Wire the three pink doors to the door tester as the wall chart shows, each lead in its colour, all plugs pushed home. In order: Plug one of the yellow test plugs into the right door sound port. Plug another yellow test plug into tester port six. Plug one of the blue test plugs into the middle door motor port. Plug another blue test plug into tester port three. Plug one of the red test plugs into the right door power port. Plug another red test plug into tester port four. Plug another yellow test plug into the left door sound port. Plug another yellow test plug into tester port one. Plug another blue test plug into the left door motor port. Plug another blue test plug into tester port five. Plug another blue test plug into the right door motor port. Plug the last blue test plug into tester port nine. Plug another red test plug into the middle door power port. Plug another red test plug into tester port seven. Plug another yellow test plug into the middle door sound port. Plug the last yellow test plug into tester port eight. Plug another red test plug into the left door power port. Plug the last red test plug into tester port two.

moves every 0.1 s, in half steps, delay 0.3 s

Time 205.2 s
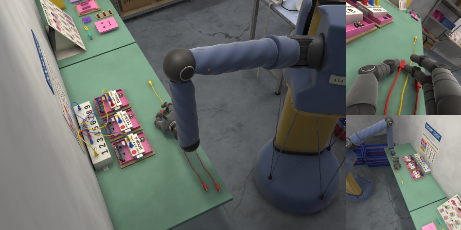C551 R458839527461540583573458554015t500481675i515526678m485511676e491695463

Rt500522489m500485492
Rm500486493
Rt500518488m500485493
Rt500512492m501482492
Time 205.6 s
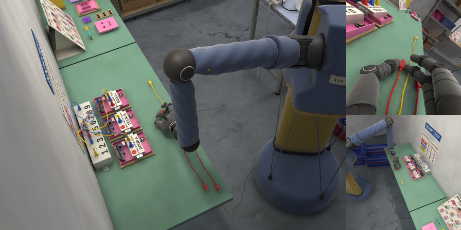C551 R458839526461540583573458555011t500485676i515526678m485511677e491695462

Rt500510494m501480491
Rm501480492
Rt500510495m501481492
Rm501481492
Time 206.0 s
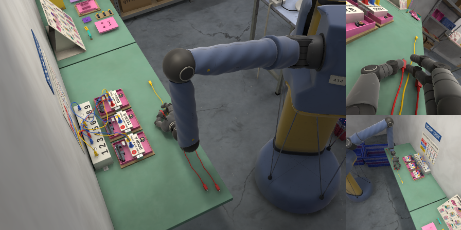C551 R458839526461541583572458555008t500489672i515526678m485514678e491695462

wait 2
R502478502496502502500
R498458500492506502500e509454523
R494452500486512503500e519434523
R492458500480516507500e516430539
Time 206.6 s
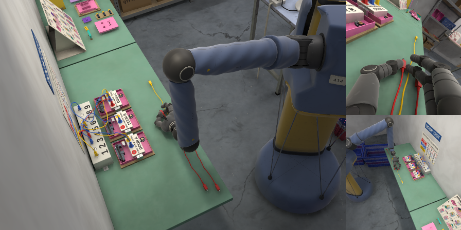C551 R458838527462541583573458554009t500489672i515526678m485514678e492694464

R490462497476518507500e508430561
R490464499474520506500
R486466499472522506500
R486468497472522506500
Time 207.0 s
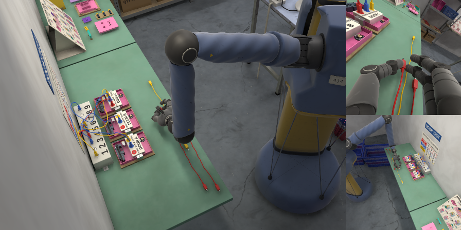C551 R456829526469552580580469552009t500489672i515526678m485514678e495677473

R484466497471522508500
R482466497471524508500
R482466495469524508500
R478468495467524508500
